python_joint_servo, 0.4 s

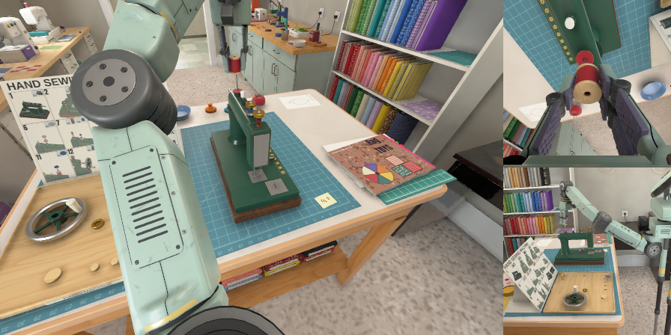R joints -16 121 72 52 79 112 157, 807 -157 312, 17 -6 -98, 34 94 0, 28. Torso joints 616. Base. Head -17 43. Camera 235 -24 481, 70 -22 -68, -30 -96 0
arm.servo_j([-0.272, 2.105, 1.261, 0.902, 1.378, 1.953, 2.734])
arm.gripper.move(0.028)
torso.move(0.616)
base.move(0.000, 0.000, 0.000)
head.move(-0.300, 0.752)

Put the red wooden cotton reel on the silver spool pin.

arm.servo_j([-0.316, 2.053, 1.261, 1.013, 1.378, 1.904, 2.680])
arm.gripper.move(0.024)
